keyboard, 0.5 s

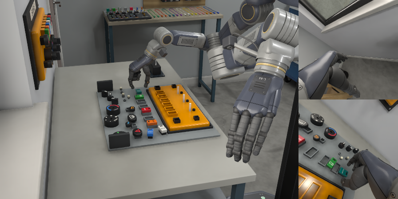R -52 618 1382, 0 100 -1, -97 0 -23, 26, tips 15 18 125, 15 75 125, 6 43 74, -10 40 66, -21 39 60. L 191 391 599, 0 100 0, 58 0 82, 96, tips 15 12 123, 21 -106 124, 4 -106 125, -13 -107 122, -28 -104 102. Base. Camera 673, 0 45 90, 100 1 0

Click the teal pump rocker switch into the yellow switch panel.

R> a2 f14 s1 x10 thumb 0 8 0 index 0 -5 0
